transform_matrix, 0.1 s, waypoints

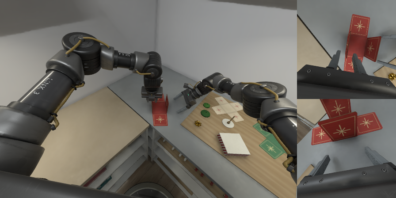R 654 -111 831, -11 66 -74, 99 16 -1, 110. L 595 57 913, 28 2 -96, 9 -100 1, 38. Base. Camera 129 10 1419, 68 10 -73, 14 -99 0
right matrix: -0.117 0.987 -0.115 0.654 0.732 0.164 0.661 -0.111 0.671 -0.006 -0.741 0.831; gripper: 0.110
left matrix: 0.956 0.087 0.279 0.595 0.085 -0.996 0.019 0.057 0.280 0.006 -0.960 0.913; gripper: 0.038
base: 0.000 0.000 0.000

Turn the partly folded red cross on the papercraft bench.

right matrix: -0.126 0.984 -0.122 0.655 0.735 0.176 0.655 -0.111 0.666 -0.007 -0.746 0.831
left matrix: 0.956 0.154 0.250 0.593 0.149 -0.988 0.038 0.055 0.253 0.001 -0.967 0.892; gripper: 0.000
